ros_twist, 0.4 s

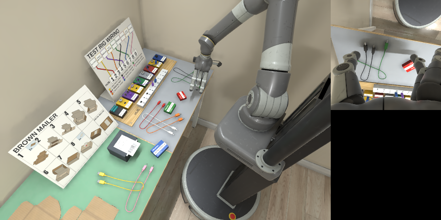R 460 -225 888, 0 0 -100, -36 93 0, 142, tips 0 -84 177, 30 125 157, 0 81 179, -30 124 157. Base. Camera 64 595 1777, 37 -44 -82, -76 -65 0

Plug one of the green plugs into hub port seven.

twist: {linear: {x: 0.000, y: 0.000, z: -0.052}, angular: {x: -0.01, y: 0.00, z: -0.38}}
gripper: {position: 0.114}
thumb: {thumb_x: 0.000, thumb_y: 0.021, thumb_z: 0.001}
index: {index_x: 0.000, index_y: 0.000, index_z: 0.000}
middle: {middle_x: 0.000, middle_y: -0.036, middle_z: 0.000}
ring: {ring_x: 0.000, ring_y: 0.000, ring_z: 0.000}
cmd_vel: {linear: {x: 0.000, y: 0.000}, angular: {z: 0.000}}
